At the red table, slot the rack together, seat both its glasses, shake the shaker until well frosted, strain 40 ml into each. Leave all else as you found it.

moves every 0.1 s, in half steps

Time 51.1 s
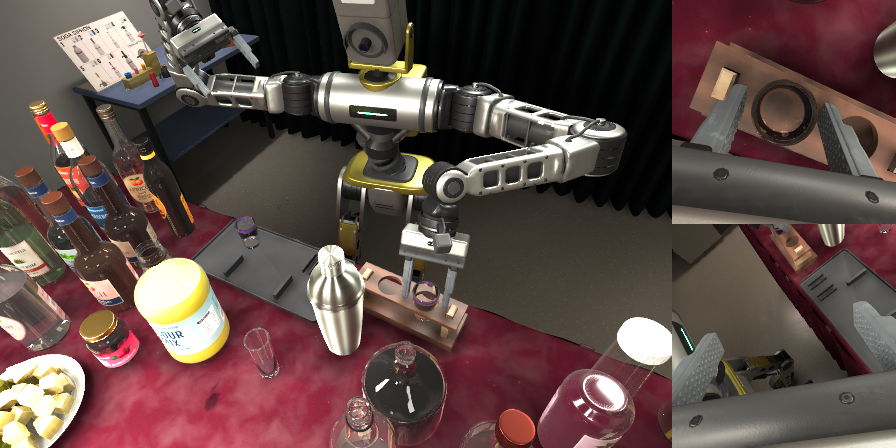C543 R443585452559558444423520440110e394615518 L530656360484590459407500537061e608610403

L501492502
L504478507
L499462521500502500500e503480505
L489446537500506500500e498470505
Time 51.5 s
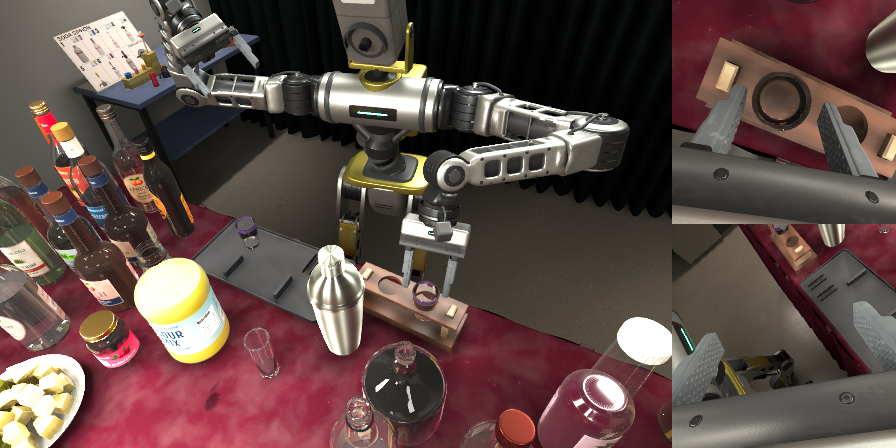C543 R443585452559558444423520440110e394615518 L530651363483590460407500538061e609608403

L463450552500512500504
L429474559500518500500
L406496559500524500500
L398504559500528500500
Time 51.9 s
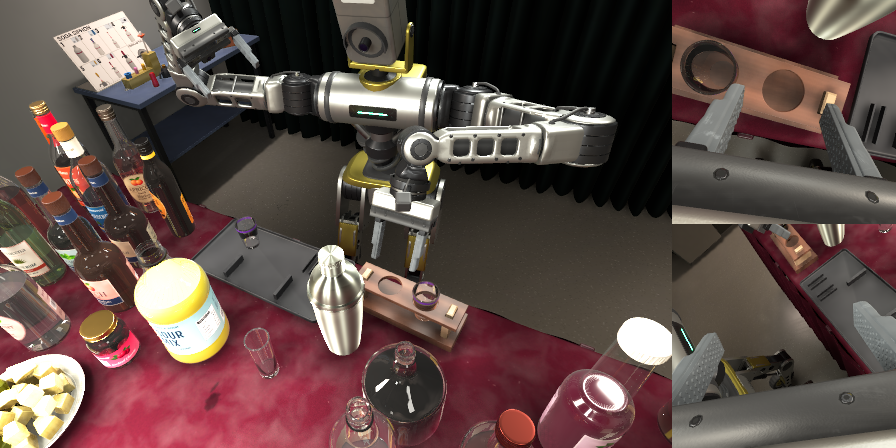C543 R443585452559558444423520440110e394615518 L514646376478590462414500551065e600603400

L397504562500528500500e420482477
L397504562500528500500
L397504562500528500500
L397506562501528502500
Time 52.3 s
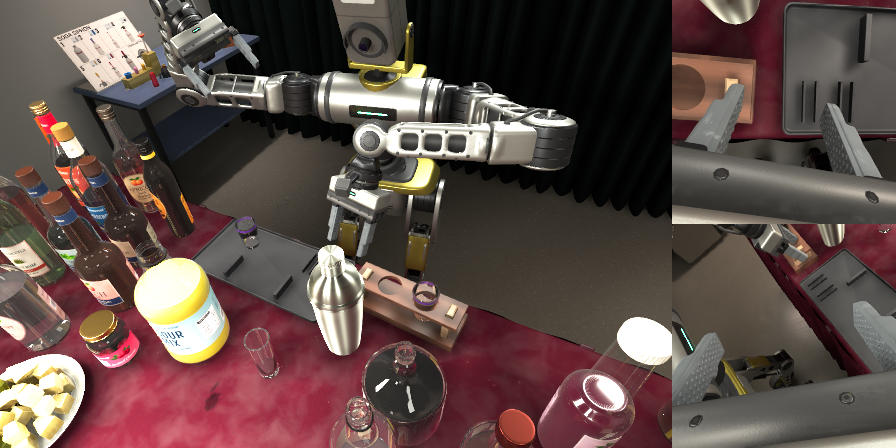C543 R443585452559558444423520440110e394615518 L492647389471590468426501568065e582600396

L398506561501528502500
L398504561500528500500
L398504561500528500500e404494509
L397504562501528502500
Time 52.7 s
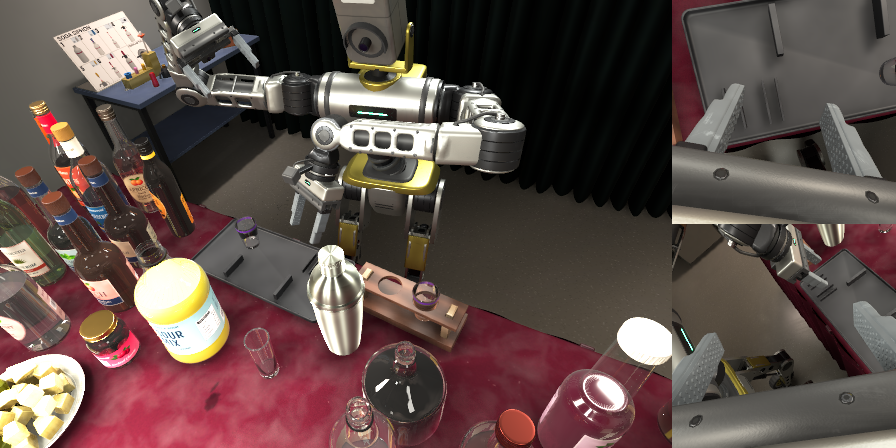C543 R443585452559558444423520440110e394614518 L470648402465590475442500581065e561599396

L398504561499528503500
L398504561498526501500
L402506559500526500500
L409504556501524502500
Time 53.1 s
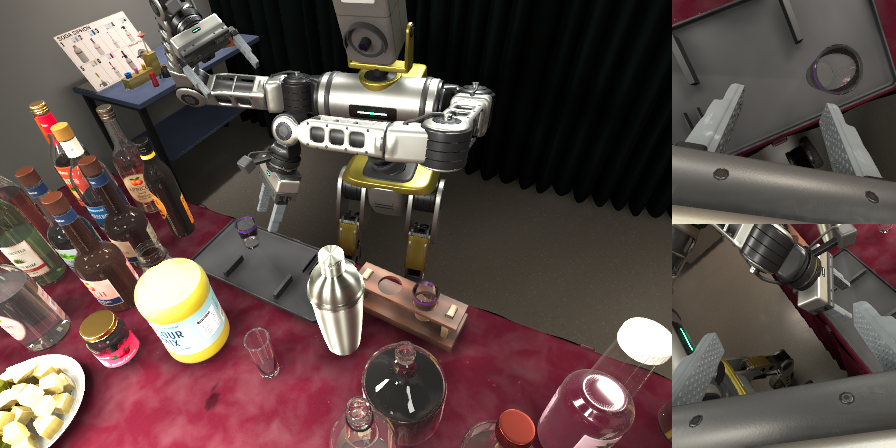C543 R443585452559558444423520440110e394614518 L449649415461590482459500591065e541601402

L426502545501520502500
L451502531499514503500
L475502517498508501500
L491500504500502500500
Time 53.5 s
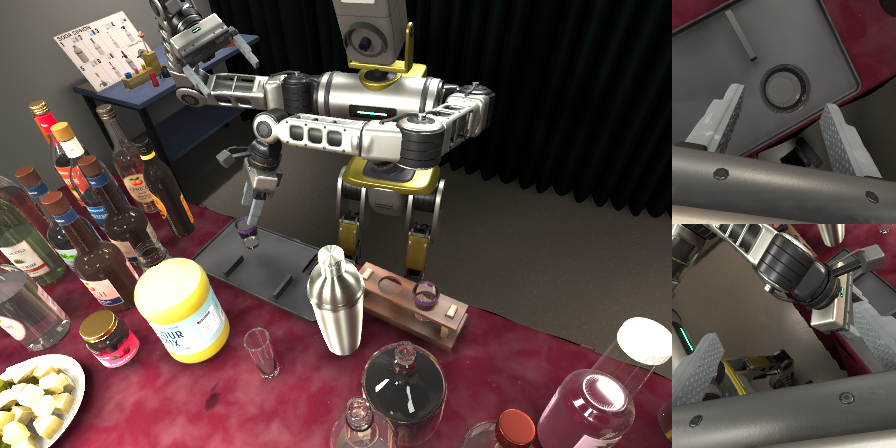C543 R443585452559558444423520440110e394614518 L439649421459590485467501594065e531603407

hold
hold
hold
L495512498
L488524495
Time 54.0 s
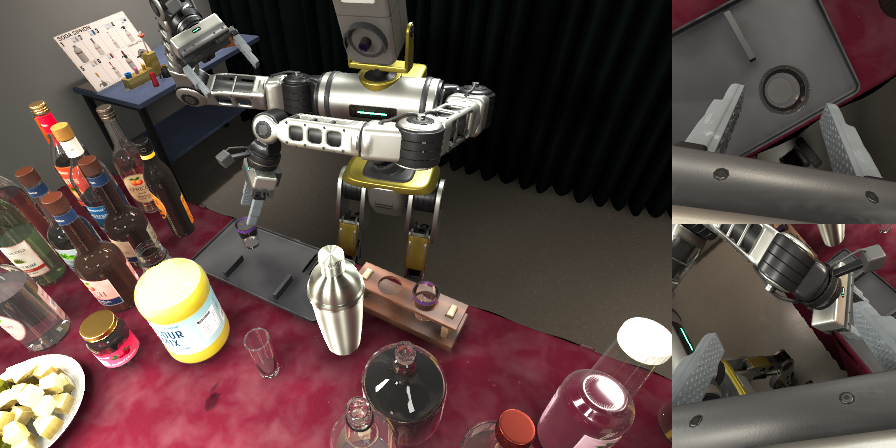C543 R443585452559558444423520440110e394614518 L439650421459590485467500594065e531603407

L481536494
L479542493
L482538495
L487526495
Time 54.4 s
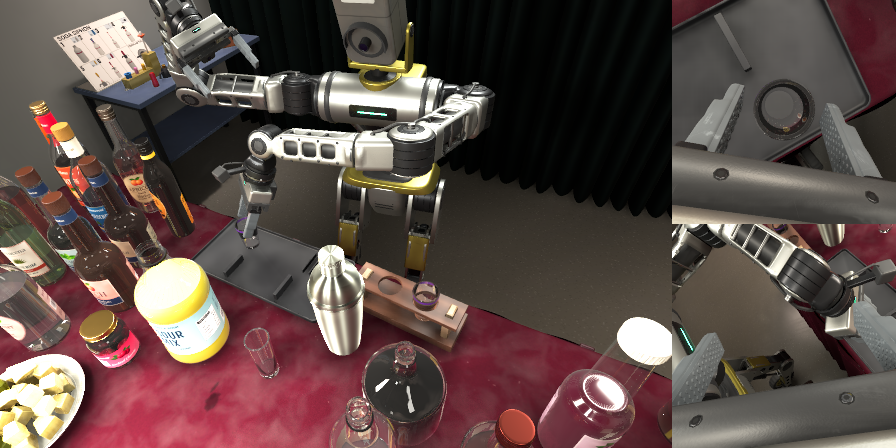C543 R443585452559558444423520440110e394614518 L435658419459590486467500594065e527608408

hold
L497504499500500500480
hold
hold
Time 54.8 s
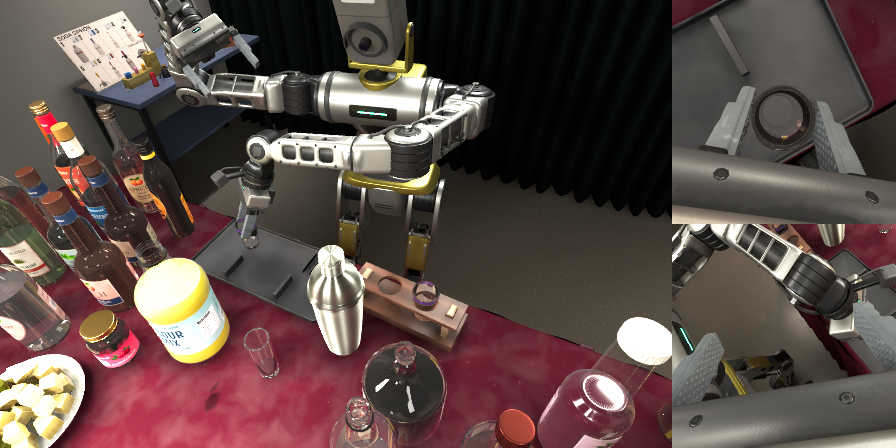C543 R443585452559558444423520440110e394614518 L434660419459590486467500594048e527609409

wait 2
L500500500500500500497
L500498500
L500484500500500500497
L500464500501500502497
L502438499500500500497
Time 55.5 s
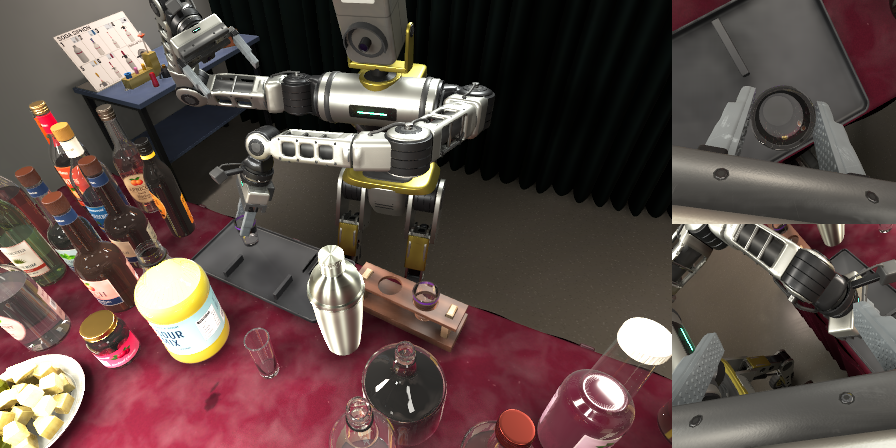C543 R443585452559558444423520440110e394614518 L434656419458590486467500594048e527607409

L507420496500498500497
L526422485500494500497
L551436468500488500497
L578462451500482500497
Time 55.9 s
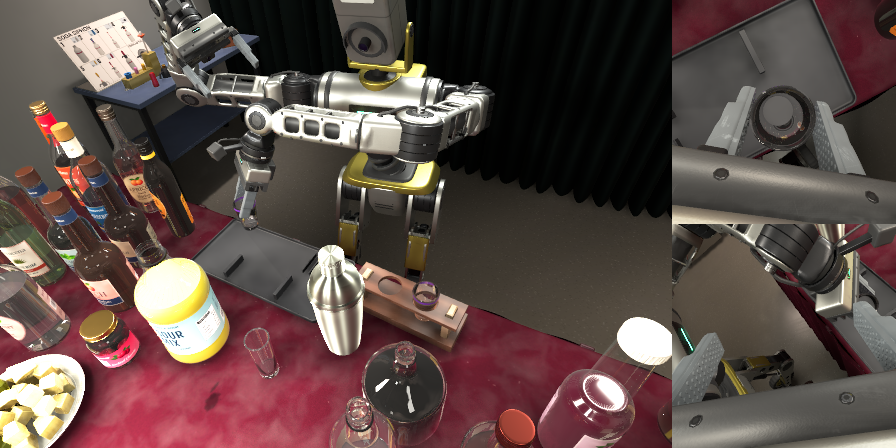C543 R442585452559558444423520440110e394614518 L440641416459590484463500593048e532599408

L595484440500476500497
L603496434500472500497
L606498435500472500497
L608500434500472500497
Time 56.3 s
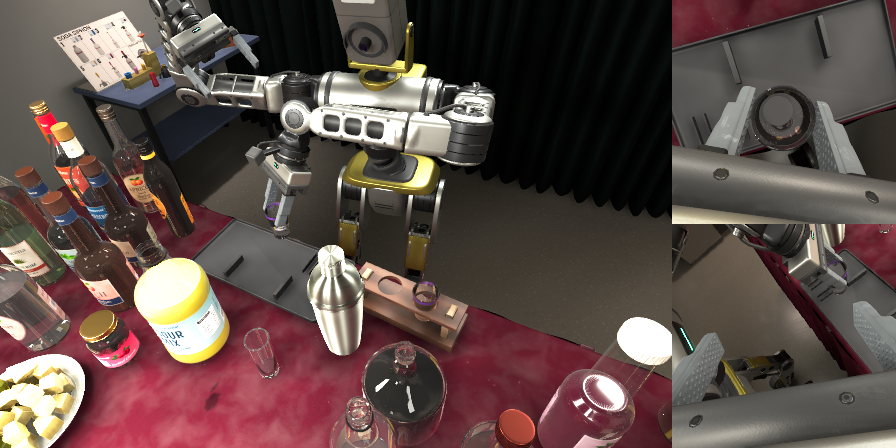C543 R443585452559558444423520440110e394614518 L461638402462590476446500584048e552597399

L608500434499474498500
L606498435501474497500e593496490
L606498435502472499500e597496497
L606498435500472500500e594504501
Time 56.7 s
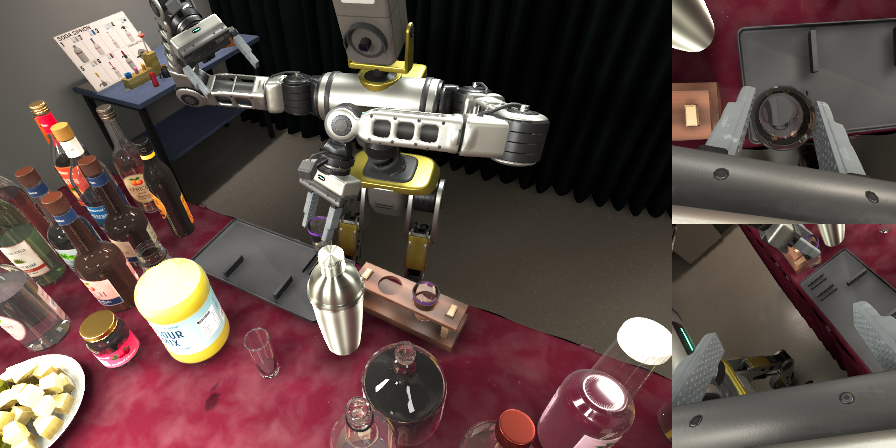C543 R443585452559558444423520440110e394615518 L484638388468590469430499572048e573597396

L606498435499474498500
L604498436499474498500
L599500438500474500500
L581510452500480500500
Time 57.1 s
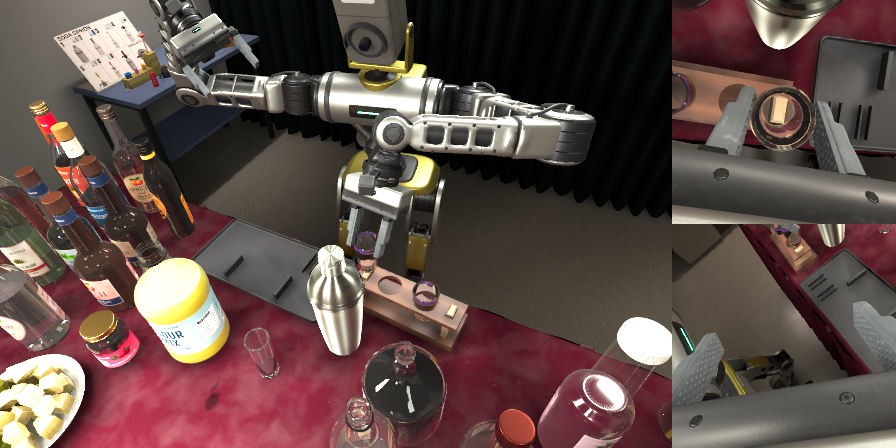C543 R443585452559558444423520440110e394615518 L506638375474590464418500557048e591600398

L557522466502486499500
L527530482
L508532494
L500522500
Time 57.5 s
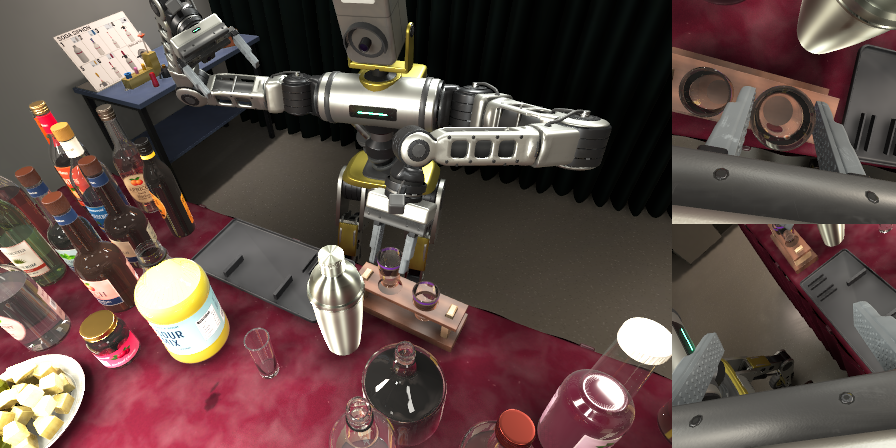C543 R443585452559558444423520440110e394615518 L514644370477590463414500551048e597604399

hold
L500498500498498501497
L500498500500498500497
L500498500500500500497
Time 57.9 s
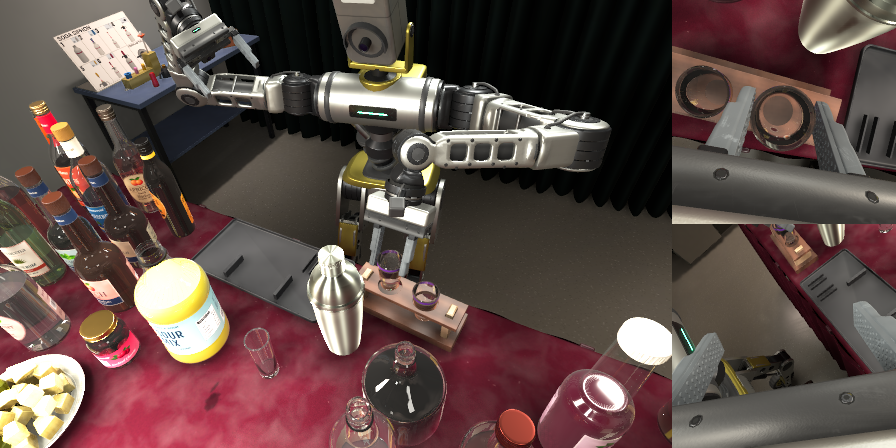C543 R443585452559558444423520440110e394615518 L514645370477590462414500551048e597604399

hold
hold
L500512500
L500524500500500500497
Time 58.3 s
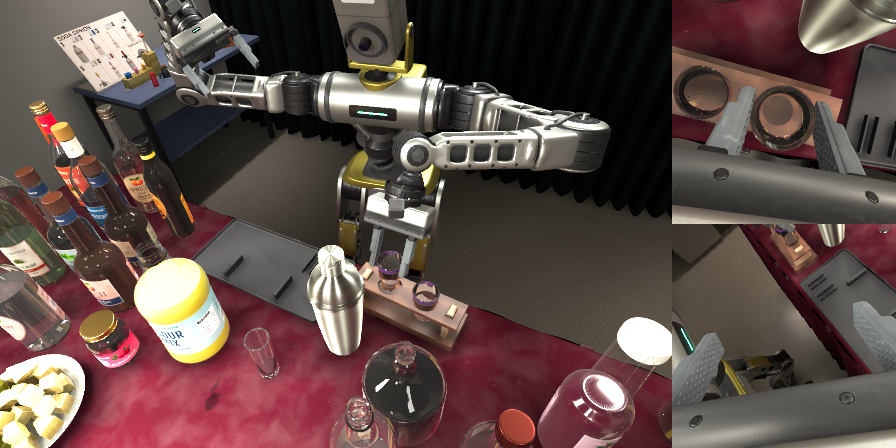C543 R443585452559558444423520440110e394615518 L514646370477590462414500551048e598604399

L500534500500500500497
L499538498500500500497e502508499
L499536498500500500497
L500528500500500500497
